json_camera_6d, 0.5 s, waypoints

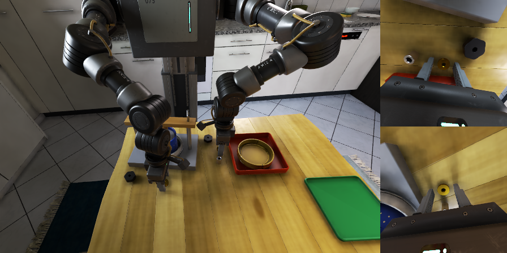R -91 190 597, 4 75 67, -10 67 -74, 48. L 126 88 711, 3 75 66, 10 -66 74, 48. Base. Camera 1324, -3 -75 -66
{"right": {"position": [-0.091, 0.190, 0.597], "rotation": [0.994, 0.042, -0.103, -0.104, 0.666, -0.739], "gripper": 0.048}, "left": {"position": [0.126, 0.088, 0.711], "rotation": [-0.994, -0.044, 0.096, 0.101, -0.661, 0.743], "gripper": 0.048}, "base": [0.000, 0.000, 0.000]}

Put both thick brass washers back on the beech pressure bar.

{"right": {"position": [-0.091, 0.192, 0.600], "rotation": [0.994, 0.040, -0.104, -0.104, 0.663, -0.741], "gripper": 0.023}, "left": {"position": [0.126, 0.088, 0.711], "rotation": [-0.994, -0.046, 0.095, 0.101, -0.666, 0.739], "gripper": 0.023}, "base": [0.000, 0.000, 0.000]}
